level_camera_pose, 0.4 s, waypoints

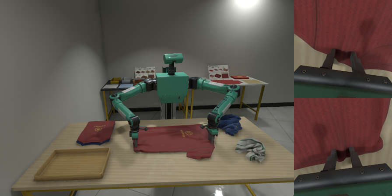R -115 783 1056, 1 100 -1, 2 -1 -100, 33. L 493 783 1073, 0 100 0, -3 0 100, 40. Base. Camera 797, -1 35 94, 100 3 0
R471696514501600499502499400033 L623696518500600500497500600040 B500500500

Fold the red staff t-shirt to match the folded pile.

R471697514501600500502500400017 L623697518500600500497500600019
